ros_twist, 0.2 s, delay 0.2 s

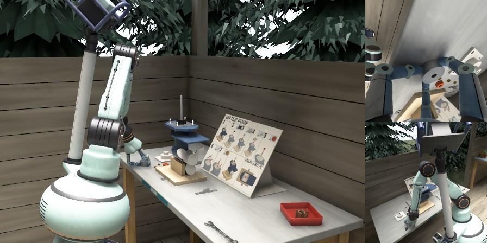R 245 333 730, 46 -2 -89, 89 -4 46, 44, tips 0 -17 133, 33 18 148, -31 17 148. Base. Camera -430 -1376 1313, 46 87 -20, 88 -47 0

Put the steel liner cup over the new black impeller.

twist: {linear: {x: 0.000, y: 0.000, z: 0.046}, angular: {x: 0.00, y: 0.00, z: 0.00}}
gripper: {position: 0.029}
thumb: {thumb_x: 0.000, thumb_y: 0.000, thumb_z: 0.000}
index: {index_x: 0.000, index_y: 0.000, index_z: 0.000}
middle: {middle_x: 0.000, middle_y: 0.000, middle_z: 0.000}
cmd_vel: {linear: {x: 0.000, y: 0.000}, angular: {z: 0.00}}
